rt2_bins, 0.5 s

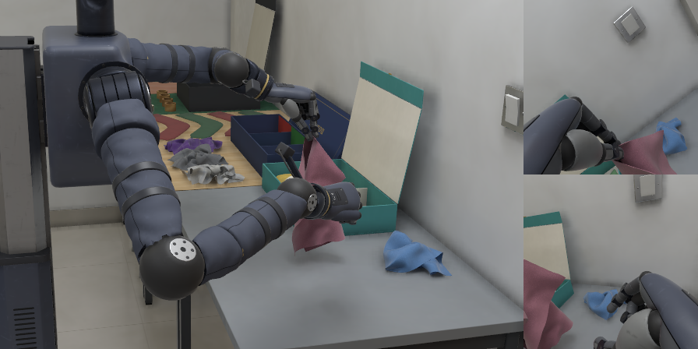R 491 -153 1000, 16 76 -64, 97 1 25, 21, tips 15 22 124, 15 71 125, 6 43 74, -10 40 66, -21 39 60. L 501 35 1107, 40 -2 -92, -91 7 -40, 0, tips 17 -41 126, 18 -53 126, 7 -45 63, -10 -43 56, -22 -42 51. Base. Camera -38 -1567 1556, 25 92 -31, 97 -25 2

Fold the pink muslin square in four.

0 128 130 129 132 126 128 200 128 128 128 128 128 128 128 128 128 128 128 128 128 128 128 130 126 132 127 124 140 255 128 128 128 128 128 128 128 128 128 128 128 128 128 128 128 128 128 128
